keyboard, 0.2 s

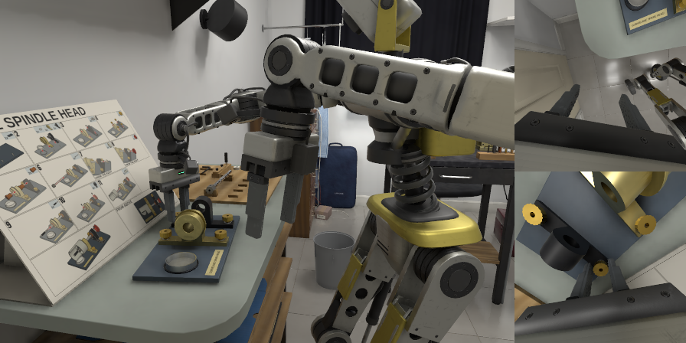R -196 327 837, 0 100 0, -63 0 -77, 29. L 16 198 478, -15 99 -1, 59 10 80, 72. Base. Camera 1229, -1 26 97, 100 2 0

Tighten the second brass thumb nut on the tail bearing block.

R> q25
